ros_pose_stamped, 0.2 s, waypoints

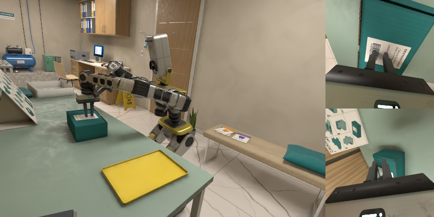R 448 -155 167, 74 0 -67, -67 1 -74, 14. L 525 -6 94, -3 0 -100, 100 0 -3, 20. Base. Camera 771 967 476, -58 -75 -31, -81 58 10
right_pose: {position: {x: 0.4475, y: -0.1552, z: 0.1669}, orientation: {x: -0.645, y: 0.648, z: -0.286, w: 0.288}}
right_gripper: {position: 0.0141}
left_pose: {position: {x: 0.5247, y: -0.0065, z: 0.0944}, orientation: {x: -0.707, y: -0.707, z: 0.009, w: 0.009}}
left_gripper: {position: 0.0200}
base: {forward: 0.0000, left: 0.0000, turn_left: 0.000}

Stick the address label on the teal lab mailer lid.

right_pose: {position: {x: 0.4483, y: -0.1550, z: 0.1665}, orientation: {x: -0.645, y: 0.648, z: -0.286, w: 0.288}}
left_pose: {position: {x: 0.5249, y: -0.0056, z: 0.1063}, orientation: {x: -0.711, y: -0.704, z: 0.004, w: 0.003}}
left_gripper: {position: 0.0202}
base: {forward: -0.0001, left: 0.0000, turn_left: 0.000}
